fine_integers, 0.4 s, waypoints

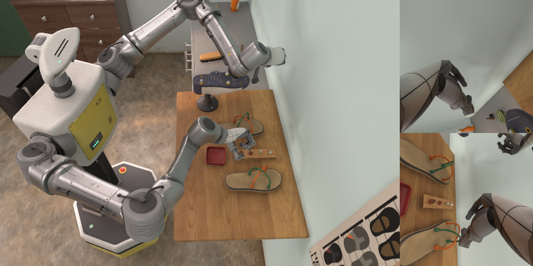R 673 112 151, 59 -20 -78, 41 91 8, 13, tips 16 30 122, 18 72 123, 7 47 80, -11 43 71. L 660 483 288, -28 64 -72, -90 -44 -4, 13, tips 16 -30 122, 18 -72 124, 7 -47 80, -11 -43 71. Base. Camera 690 -472 1063, -19 55 -81, 95 32 0
67306,11247,15092,5531,24086,-860,1310,1631,2992,12193,1805,7168,12326,712,4676,7967,-1068,4324,7111,66026,48250,28831,-21926,13449,8589,1315,1628,-2975,12193,1780,-7167,12357,712,-4653,7970,-1083,-4317,7096,0,0,0

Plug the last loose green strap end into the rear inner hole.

done
